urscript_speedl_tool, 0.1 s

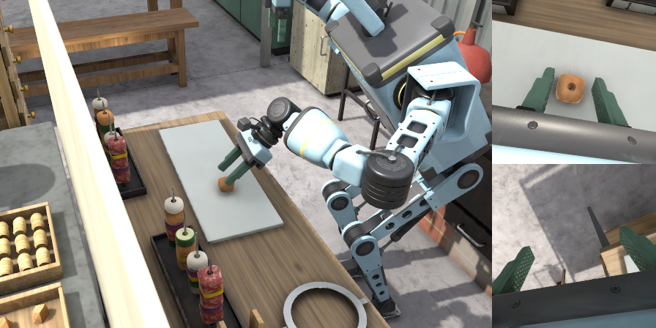R 108 612 1542, 0 100 0, 20 0 -98, 110. L -32 786 1032, -68 70 -21, -30 0 96, 49. Base. Camera 848, 1 59 81, 100 -2 0

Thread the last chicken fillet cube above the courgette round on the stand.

speedl(in_tool([0.000, 0.000, 0.000, 0.00, 0.00, 0.00]), a=5) # right
rq_move(0) # right
speedl(in_tool([-0.015, -0.005, 0.017, 0.12, 0.00, -0.12]), a=5) # left
rq_move(141) # left
set_base([0.000, 0.000, 0.00])
